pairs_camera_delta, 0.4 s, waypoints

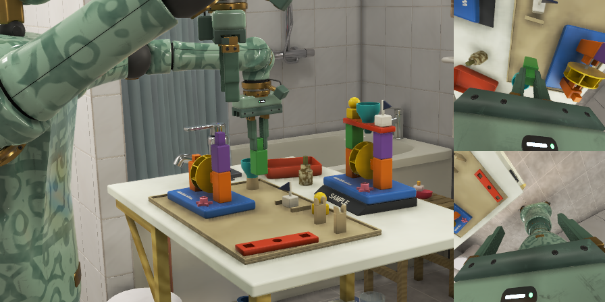R 4 -97 1137, 4 98 21, 6 21 -98, 110. L 76 -16 1738, 5 97 22, -89 14 -43, 17. Base. Camera 485, -4 -98 -21

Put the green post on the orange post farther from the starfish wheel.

R: position x=-1 y=+0 z=+0 rotation rx=+0.0 ry=+0.0 rz=-0.1 | L: position x=-102 y=-76 z=-47 rotation rx=-0.2 ry=-1.6 rz=-0.1 grip=-17 | base forward=+0 left=+0 turn_left=+0.0
